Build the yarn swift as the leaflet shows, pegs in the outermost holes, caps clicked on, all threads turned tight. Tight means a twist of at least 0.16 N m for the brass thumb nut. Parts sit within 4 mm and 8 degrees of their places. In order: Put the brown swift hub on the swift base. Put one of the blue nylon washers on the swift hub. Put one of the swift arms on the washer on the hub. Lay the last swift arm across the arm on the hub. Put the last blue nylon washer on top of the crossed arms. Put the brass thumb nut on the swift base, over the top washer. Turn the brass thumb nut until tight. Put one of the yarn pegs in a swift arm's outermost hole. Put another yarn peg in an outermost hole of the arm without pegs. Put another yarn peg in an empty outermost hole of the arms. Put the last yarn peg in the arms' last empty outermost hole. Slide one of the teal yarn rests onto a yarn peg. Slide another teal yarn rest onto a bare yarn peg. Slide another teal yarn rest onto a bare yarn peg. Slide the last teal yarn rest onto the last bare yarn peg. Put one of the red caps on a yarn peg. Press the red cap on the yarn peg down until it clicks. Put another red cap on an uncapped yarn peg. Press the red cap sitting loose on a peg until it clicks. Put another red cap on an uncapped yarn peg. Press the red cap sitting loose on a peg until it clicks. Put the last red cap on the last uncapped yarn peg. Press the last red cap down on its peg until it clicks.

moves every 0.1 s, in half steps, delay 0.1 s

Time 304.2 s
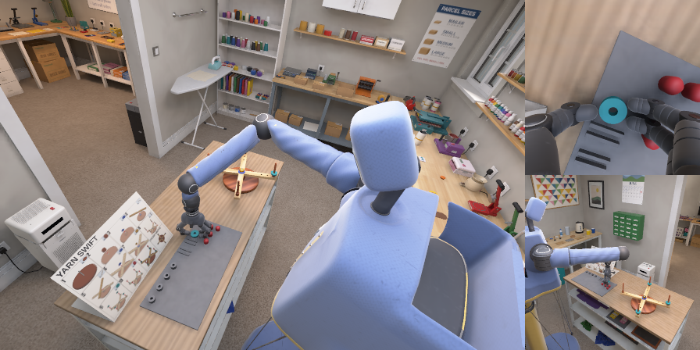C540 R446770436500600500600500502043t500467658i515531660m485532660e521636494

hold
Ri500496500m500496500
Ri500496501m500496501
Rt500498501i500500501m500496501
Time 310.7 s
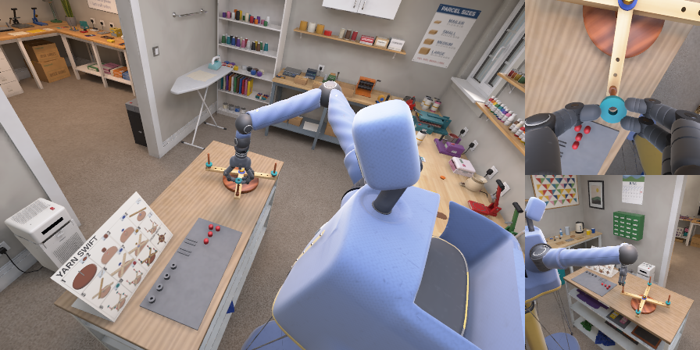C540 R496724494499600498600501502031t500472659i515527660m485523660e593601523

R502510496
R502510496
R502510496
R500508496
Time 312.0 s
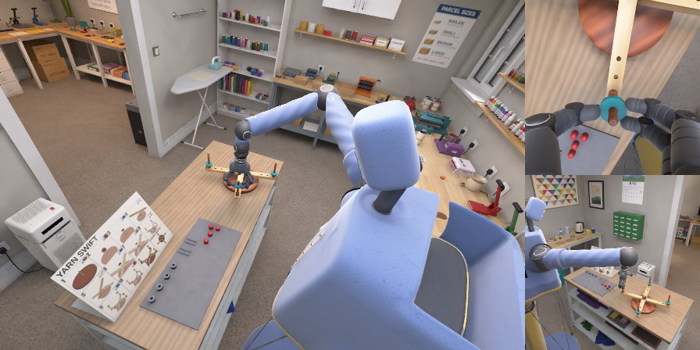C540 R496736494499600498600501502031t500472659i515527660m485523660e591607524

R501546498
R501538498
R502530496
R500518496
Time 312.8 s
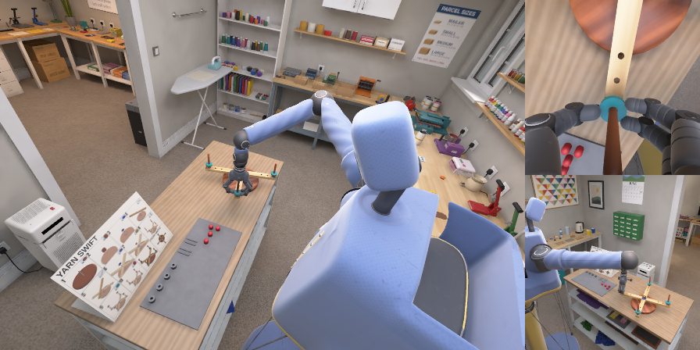C540 R496747494499600498600501502031t500472659i515527660m485523660e588613524

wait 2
R500494496t500502499i500498500
Rt500501500i500499500m500499500
R501494498t500499500i500501500m500501500
R501496498t500498500i500502500m500502500
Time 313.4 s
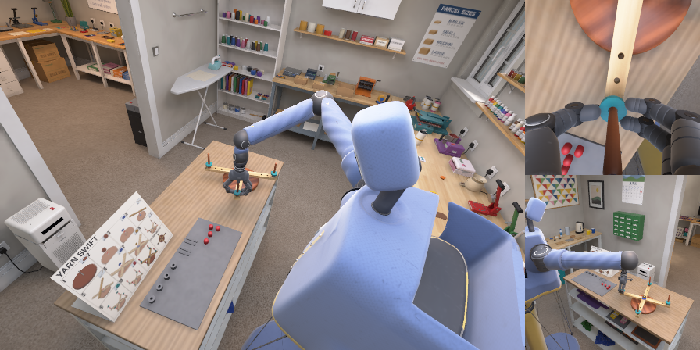C540 R496747494499600498600501502032t500471659i515527660m485523660e588613524

Rt500497500i500503500m500504500
R500496496t500496500i500504500m500505500
R500486496t500495500i500505500m500508500
R502474496i500503500
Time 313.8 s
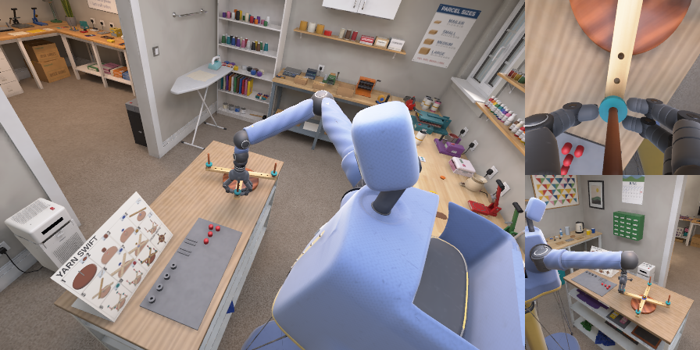C540 R496747494499600498600501502038t500468659i515530660m485527660e588613524

R502460496t500498500
R502452496m500502500
R501458498
R499470497e504484500
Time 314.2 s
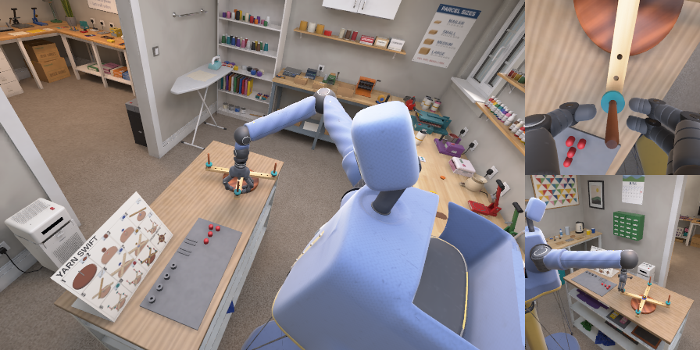C540 R496738494498600498600502502046t500464659i515533660m485533660e591608524

R499482497
hold
hold
hold
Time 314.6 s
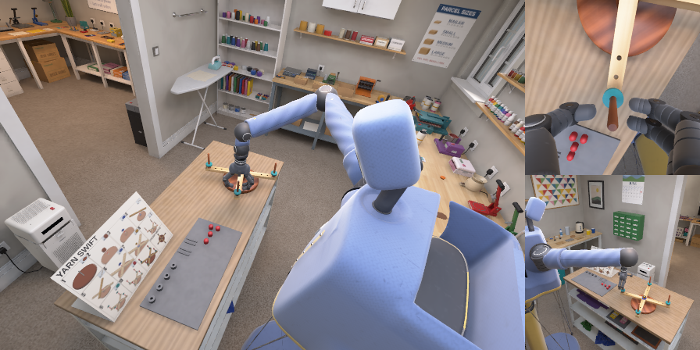C540 R496735494499600498600501502046t500464659i515533660m485533660e591606524

Ri500501500
Rt500494507i500507507m500507507
Rt500477517i500525517m500525517
Rt500458519i500543518m500544518
Rt500453509i500546509m500546509
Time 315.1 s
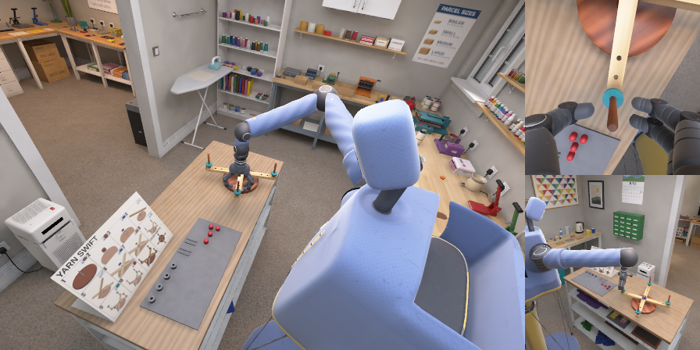C540 R496735494499600498600501502065t500456668i515543669m485543669e591606524

hold
Rt500485497i500514498m500514498
hold
Rm500502500
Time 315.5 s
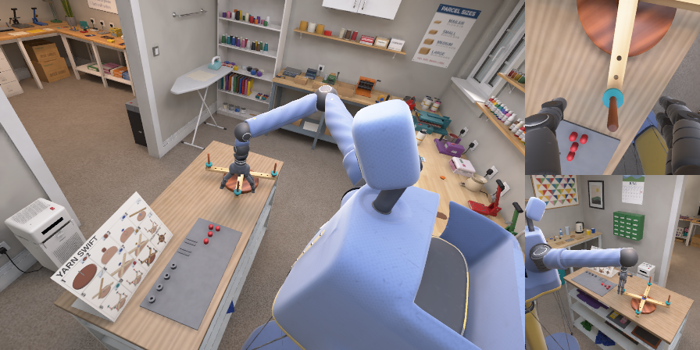C540 R496735494499600498600501502153t500410677i515589678m485589678e591606524

Rt500499500i500501500
Rt500505500i500495500m500495500
R502492496t500513500i500487500m500488500
R500488496t500512500m500488500
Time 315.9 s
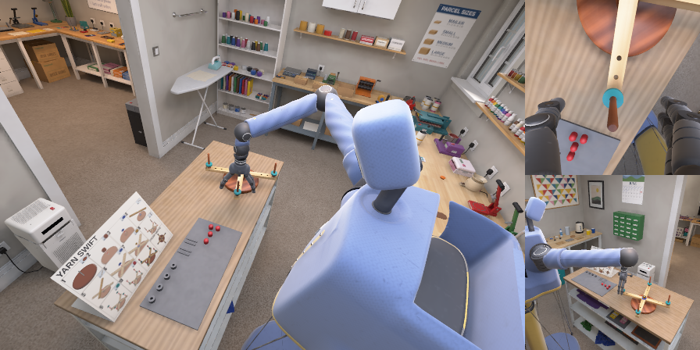C540 R496735494499600498600501502153t500412677i515587678m485587678e591606524

R497484492t500510500i500489500m500489500
R494482484t500507500i500489500m500489500
R490486476500502500500t500506500i500488500m500489500
R486492470500504500500t500505500i500489500m500489500
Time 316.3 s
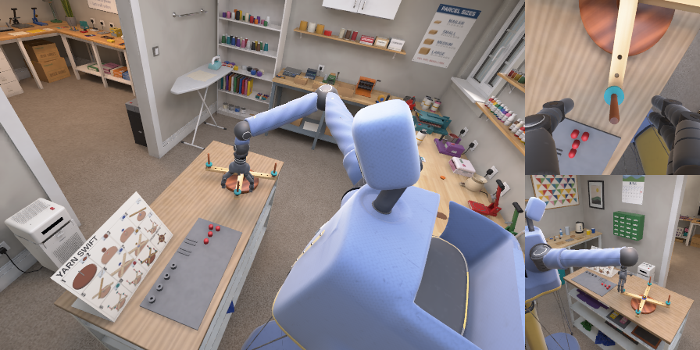C540 R495732492499600498600501502123t500425677i515571678m485572678e590605524

R482500464500506500500t500506500i500488500m500489500
R478506458500506500500t500507500i500488500m500489500
R475510455500506500500t500508500i500488500m500489500e457510493
R474512452500508500500t500509500i500488500m500488500e457510493
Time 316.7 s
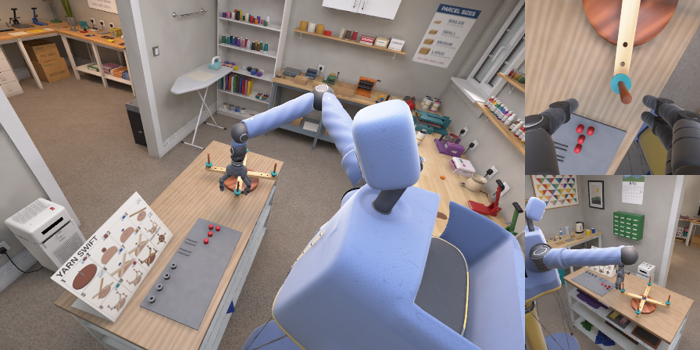C540 R491733485499600498600501497102t500433677i515556678m485558678e582606522

R475514451500508500500t500509500i500488500m500488500e457514493
R477514451500508500500t500509500i500488500m500488500e456514490
R476514453500510500500t500509500i500488500m500488500
R476514453500510500500t500509500i500488500m500488500
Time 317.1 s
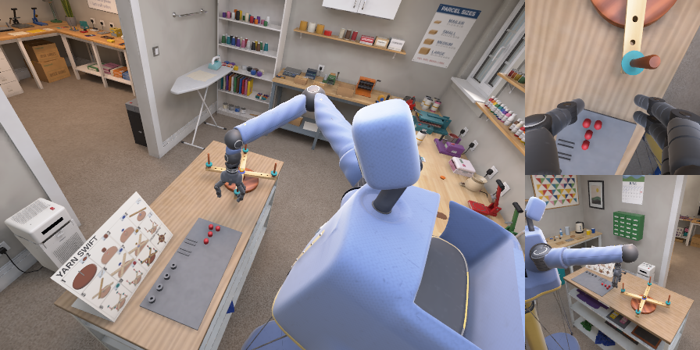C540 R485737475499600498600501491076t500444677i515542678m485544678e572608520

R476512453503510499500t500511500i500488500m500488500
R477514451503508499500t500511500i500494500m500488500
R475514451500508500500t500512500i500495500m500494500
R474512452500510500500t500512500i500496500m500495500
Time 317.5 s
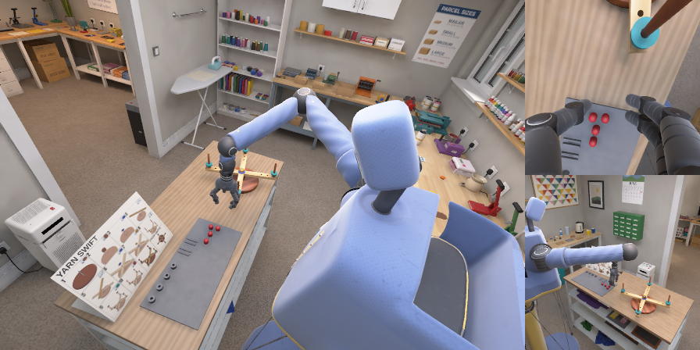C540 R480741465500600499599500484051t500457677i515530678m485529678e562611517

R476514453500510500500t500513500e455514483
R476514453500508500500t500502499i500497499m500496499
R475512455500508500500t500504499i500495499m500495499
R477510456502508501500i500499500m500499500
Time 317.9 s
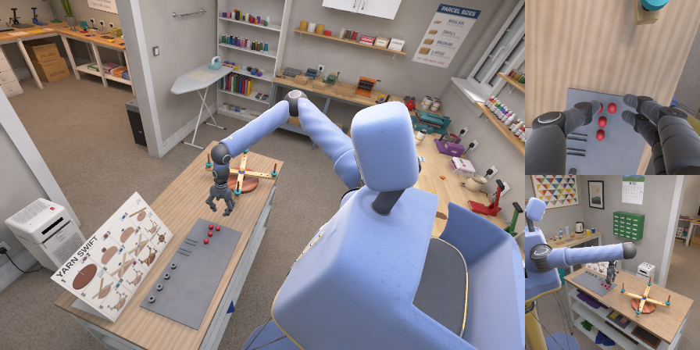C540 R475744455500600499597500477036t500468677i515526678m485525678e551614513

R479512457502508501500t500506499i500498500m500499500
R480512459500508500500t500507498i500497499m500497499
R479510461500506500500t500499500i500501500m500501500
R480510464500504500500t500499501m500503500
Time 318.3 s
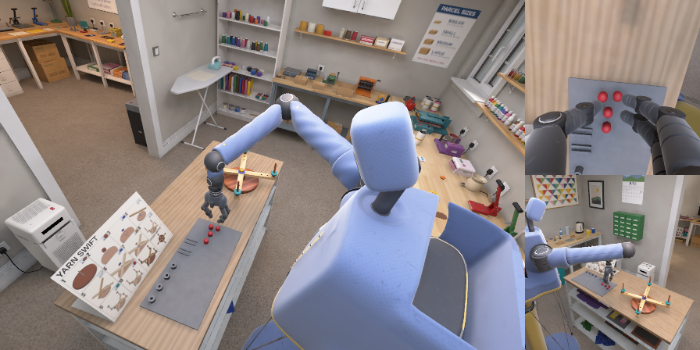C540 R471747447500600500596500471028t500473675i515524677m485523678e545617510

R483510467500504500500i500503501
R486512470500504500500t500501501e475508487
R488512476502504501500e479510489
R490510478e482512490
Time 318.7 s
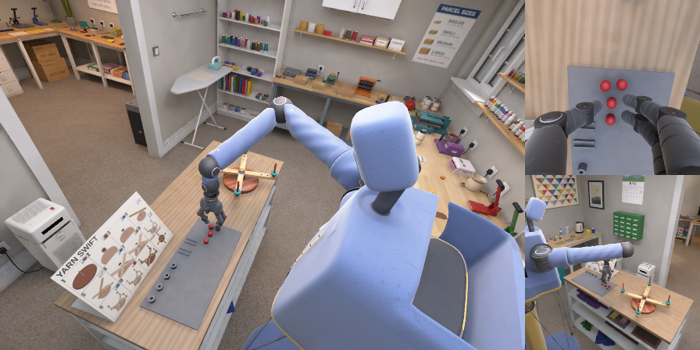C540 R466750440501600500595499468031t500472677i515525678m485526678e536619505

R492512482
R495508487
R499510491
R500508496
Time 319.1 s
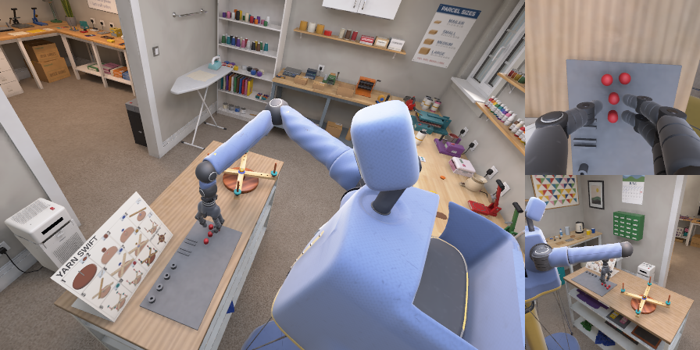C540 R465753437500600500595500467031t500473677i515526678m485526678e534622504

R499506497
R499504497
R502502496
R502500496
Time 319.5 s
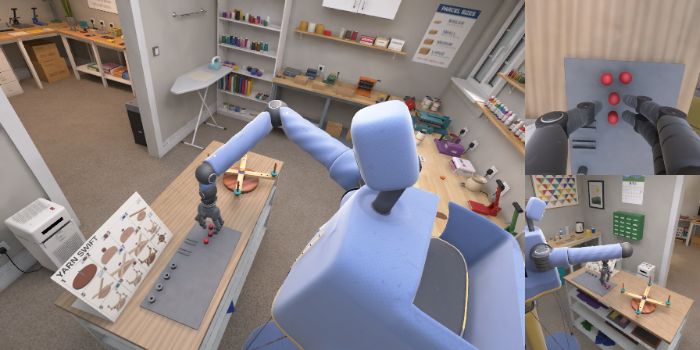C540 R465755437500600500595500467031t500473677i515526678m485526678e534623503

hold
hold
hold
R499508497
R499522497
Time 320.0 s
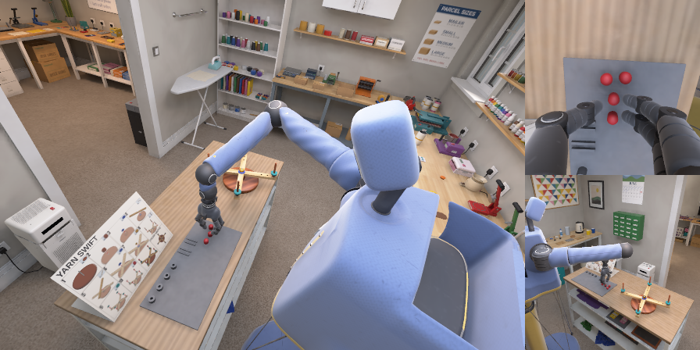C540 R465755437500600500595500467031t500473677i515526678m485526678e534623503

R499534497
R499538497
R500532496
R499520497499500502500
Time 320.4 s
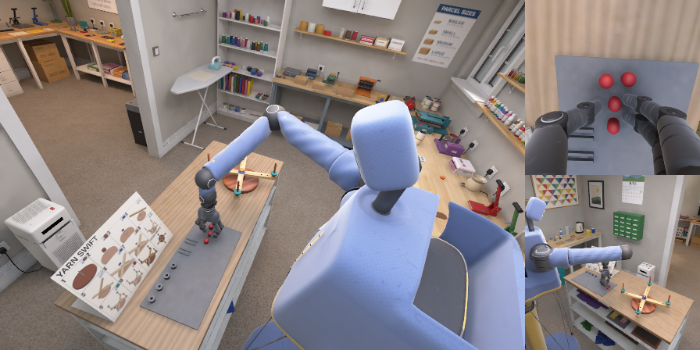C540 R465763437501600500595499467031t500473677i515526678m485526678e533628503

R501510498
hold
hold
Rt500504500i500496500m500497500
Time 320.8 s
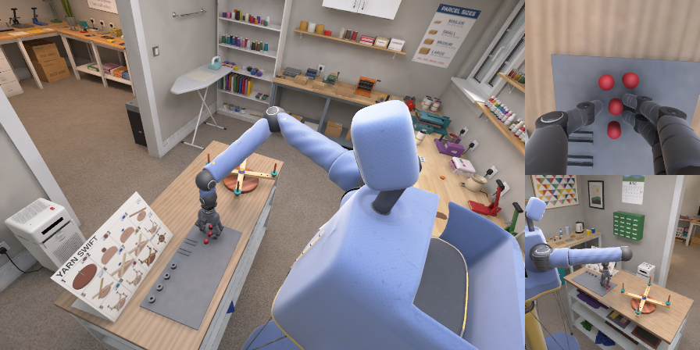C540 R464765437500600500595500467031t500473677i515526678m485526678e533630503

Rt500512500i500489500m500489501
hold
Rt500506499i500495500m500495500
hold
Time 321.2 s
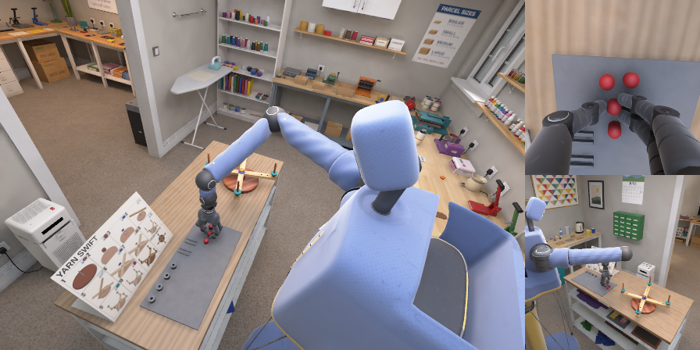C540 R464765437499600500595501467016t500480678i515518679m485519679e533630503

Rt500512495i500492497m500492496
Rt500521491i500486494m500485494
Rt500526488i500481492m500481492
R502498496m500481492
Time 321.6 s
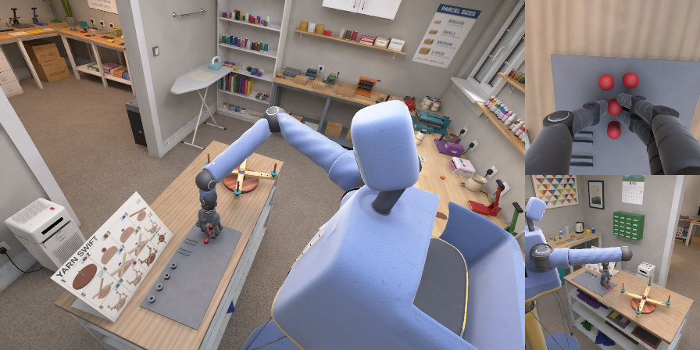C540 R464765437500600500595500467013t500482676i515517678m485518678e533630503

Ri500481492m500480492
hold
Rt500523489m500481492
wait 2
R501484498t500527486i500478490m500477490
R500464500t500528485i500477489
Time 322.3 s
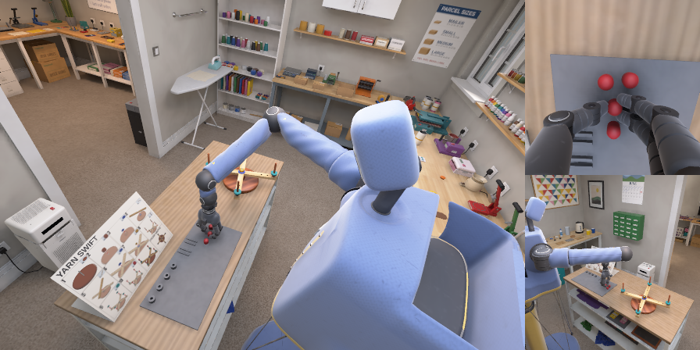C540 R465765437500600500595500467012t500483676i515516678m485517678e533630503

R501440509m500476490
R502424522e521448511
R502418548501498498500e535440519
R505426571e548446524
